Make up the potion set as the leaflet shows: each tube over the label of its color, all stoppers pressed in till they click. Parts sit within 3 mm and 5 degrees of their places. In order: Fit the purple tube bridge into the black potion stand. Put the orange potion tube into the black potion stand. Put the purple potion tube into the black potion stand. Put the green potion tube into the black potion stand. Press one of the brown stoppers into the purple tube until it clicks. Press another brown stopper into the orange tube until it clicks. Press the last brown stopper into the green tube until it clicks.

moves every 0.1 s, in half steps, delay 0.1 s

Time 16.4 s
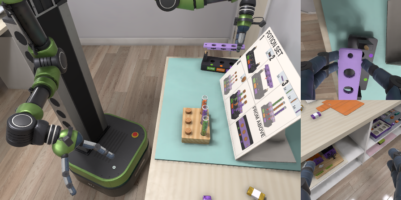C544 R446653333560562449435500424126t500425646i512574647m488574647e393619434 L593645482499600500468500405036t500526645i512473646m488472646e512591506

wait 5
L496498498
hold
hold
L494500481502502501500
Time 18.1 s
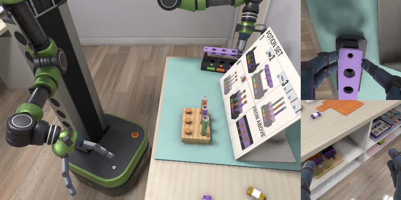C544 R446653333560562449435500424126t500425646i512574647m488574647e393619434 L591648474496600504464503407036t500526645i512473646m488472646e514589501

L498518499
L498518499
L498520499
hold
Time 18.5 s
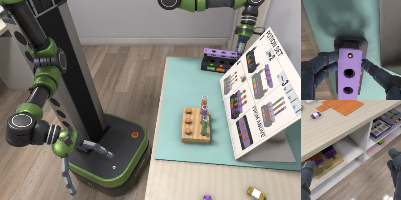C544 R446653334560562449435500424126t500425646i512574647m488574647e393619434 L591652474496600504464503407036t500526644i512473646m488472646e514588501

L497506501
hold
hold
Lt500494499i500505499m500506499
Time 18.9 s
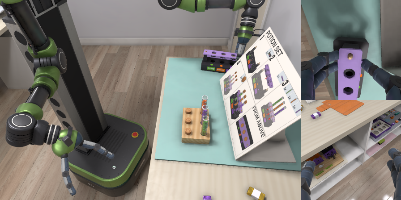C544 R446653333560562449435500424126t500425646i512574647m488574647e393619434 L591653474497600504464503407036t500526644i512473646m488472646e514588501

Lt500499500i500501500m500501500
Lt500501500i500499500m500499500
Lt500502500i500498500m500498500
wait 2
Lt500503500i500497500m500497500
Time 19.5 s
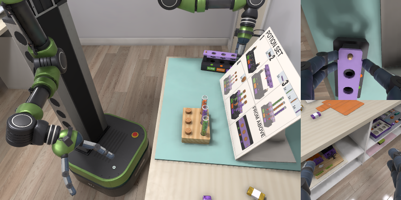C544 R446653333560562449435500424126t500425646i512574647m488574647e393619434 L591654474496600504464503407041t500528645i512471646m488470647e514588501

Lm500498500
Lt500504500i500497500m500498500
hold
L498498499t500503500
Lt500502501
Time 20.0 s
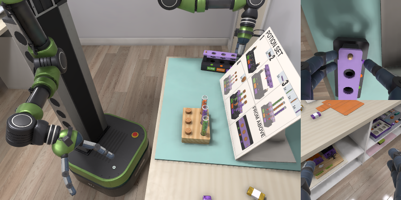C544 R446653333560562449435500424126t500425646i512574647m488574647e393619434 L591654474496600504464503407048t500533645i512468646m488468647e514588501

L496486498t500504501i500496500m500496500
L493462496499500497500
L477446488496504491500t500495500i500505500m500505500
L448442473489508483500t500495500i500505500m500505500
L421454457481512475500t500495500m500505500
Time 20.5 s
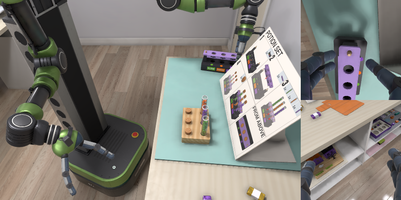C544 R446653333560562449435500424126t500425646i512574647m488574647e393619434 L591649473498600503464503407052t500535646i512466646m488466647e512590501

L402468445478514468500t500495500i500505500m500505500
L397480434475514465500t500495500i500505500m500505500
L402488425474516464500t500499500i500501500m500501500
L408492417474516464500t500495498i500503499m500504499
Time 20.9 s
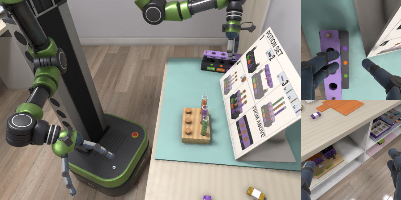C544 R446653333560562449435500424126t500425646i512574647m488574647e393619434 L578643465514599493458499409038t500528646i512473646m488473647e495606502

L415492411474516464500t500499500i500502500m500502500
L422492406474516464500t500496499i500503500m500503500
L426492403474516464500t500493498i500505499m500505499
L430492401474516464500t500501500i500500501m500499500
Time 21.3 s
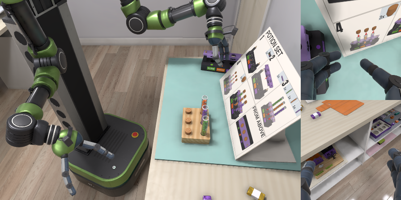C544 R446653333560562449435500424126t500425646i512574647m488574647e393619434 L565642450532592477450496414033t500525645i512475646m488475646e476615502

L430492399474516464500m500498500
L433492398474516464500i500498501
L433492398472516463500t500502501
L433492398472518463500
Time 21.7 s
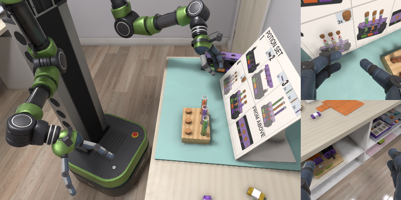C544 R446653333560562449435500424126t500425646i512574647m488574647e393619434 L555641433547580462441496419033t500525645i512475647m488475646e463619503

L433492398472518463500
L438494403473516466500
L440494411476514468500
L448496422479512471500
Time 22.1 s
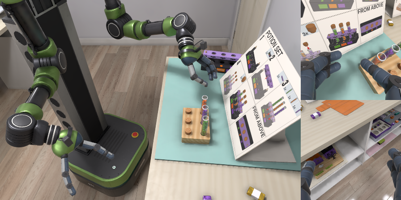C544 R446653333560562449435500424126t500425646i512574647m488574647e393619434 L545639416557562446433497426034t500526646i512475647m488475646e453621505

L457496435481510475500
L468498452487508482500
hold
hold
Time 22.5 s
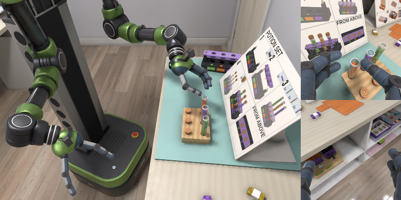C544 R446653333560562449435500424126t500425646i512574647m488574647e393619434 L538638404562547437429500430034t500526646i512475647m488475646e450622506

L496498498
hold
hold
L501512498
L505526494
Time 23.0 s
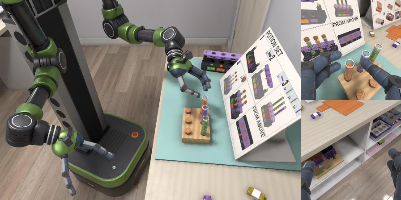C544 R446653333560562449435500424126t500425646i512574647m488574647e393619434 L537638403562545436428500431034t500526646i512475647m488475646e450622507

L509538491
L510542489t500498500i500502500m500503501
L509542491t500497499i500503499m500501500
L508536493t500498500i500502500m500502500
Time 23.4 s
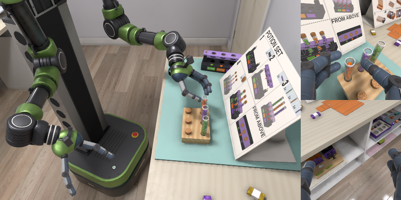C544 R446653333560562449435500424126t500425646i512574647m488574647e393619434 L538643401562545436428500431033t500526646i512475647m488475646e451621505

L505524496t500496499i500504499m500503499
Lt500501500i500500501m500500501
Lt500501500i500499500m500501500
Lt500497500i500504500m500503500
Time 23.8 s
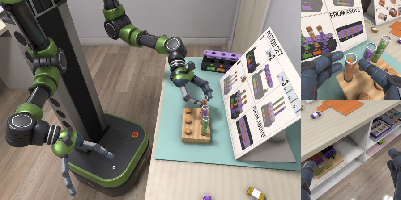C544 R446653333560562449435500424126t500425646i512574647m488574647e393619434 L539648400562545436428500431027t500523645i512479646m488478646e452621504

Lt500496501i500506500m500505500
Lm500505500
Lt500496500i500505500m500505500
Lt500499500i500501500m500501500
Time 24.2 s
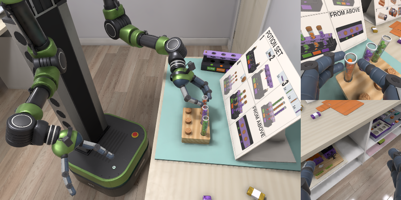C544 R446653333560562449435500424126t500425646i512574647m488574647e393619434 L539648400562545436428500431021t500520646i512483647m488481647e452621504

Lt500495499i500504499m500503499
Lt500491497i500507498m500506498
Lt500488495i500509497m500509497
Li500508497m500509497
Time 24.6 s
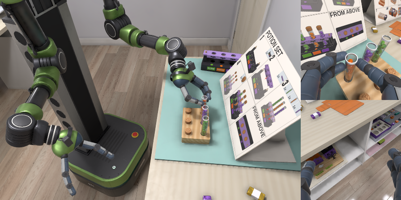C544 R446653333560562449435500424126t500425646i512574647m488574647e393619434 L539648400562545436428500431015t500517645i512486646m488483646e452621504

Li500508497m500510497
Lt500491497
hold
hold
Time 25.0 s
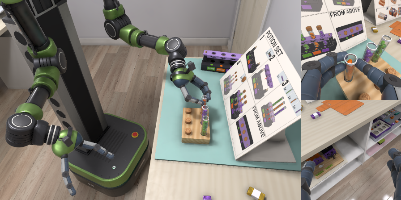C544 R446653333560562449435500424126t500425646i512574647m488574647e393619434 L539648400562545436428500431013t500515644i512487646m488484646e452621504

L499476502
L499450502
L502424505
L505414516500496500500
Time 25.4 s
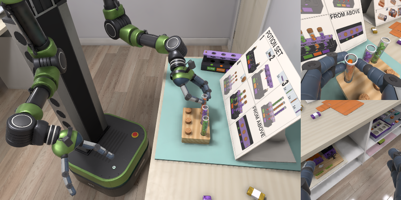C544 R446653333560562449435500424126t500425646i512574647m488574647e393619434 L539645400562545436428500431013t500516645i512487646m488484646e452621504

L520422549500488500500
L535440581500480500500
L547460610502472501500
L553474624502468501500
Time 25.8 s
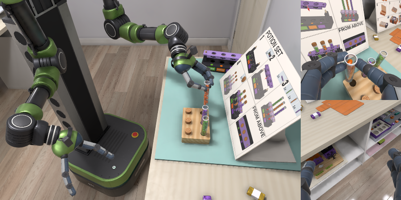C544 R446653333560562449435500424126t500425646i512574647m488574647e393619434 L542633406565546439431500427013t500516644i512487646m488484646e451621506

L556484632502466501500
L558486633502466501500
L557488635502464501500
L557488635502464501500
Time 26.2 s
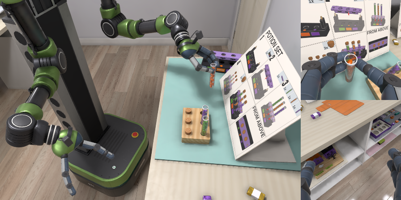C544 R446653333560562449435500424126t500425646i512574647m488574647e393619434 L551630427574547452445500416013t500516644i512487646m488484646e446622510

L557490635502464501500
L559488634503464499500
L559488634504464500500
L559488631504464502500
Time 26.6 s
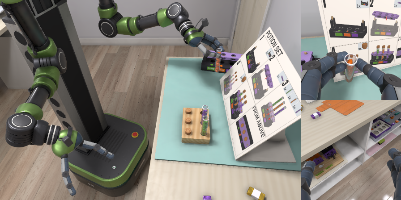C544 R446653333560562449435500424126t500425646i512574647m488574647e393619434 L561628448582548467462501407013t500516644i512487646m488484646e443622512

L552488621502468501500
L546490607502472501500
L539492594503474499500
L535492581503478499500
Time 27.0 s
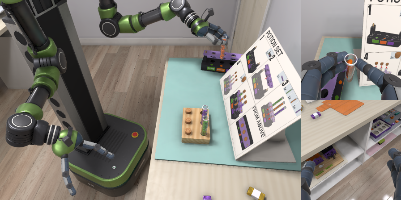C544 R446653333560562449435500424126t500425646i512574647m488574647e393619434 L570627469586549483479502402013t500516644i512487646m488484646e444622512

L523494557
L511496531500492500500
hold
L499498502500498500500
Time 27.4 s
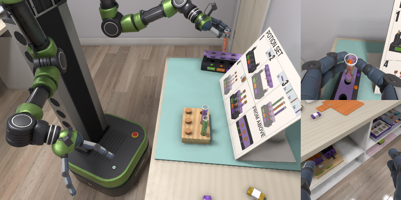C544 R446653333560562449435500424126t500425646i512574647m488574647e393619434 L574626479587549491488503401013t500515644i512487646m488484646e445622512

hold
hold
L500512500501500503500
L502524501500500504500
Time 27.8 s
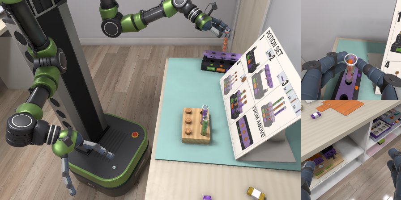C544 R446653333560562449435500424126t500425646i512574647m488574647e393619434 L574626480587549492489503401013t500516644i512487646m488484646e445622512

L502536501
L501542503
L499544502
L497544501
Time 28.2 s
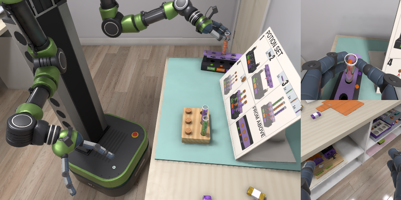C544 R446653333560562449435500424126t500425646i512574647m488574647e393619434 L575631480586551492489502401013t500516644i512487646m488484646e445622512

L497544501
L497546501
L497546501
L497546501
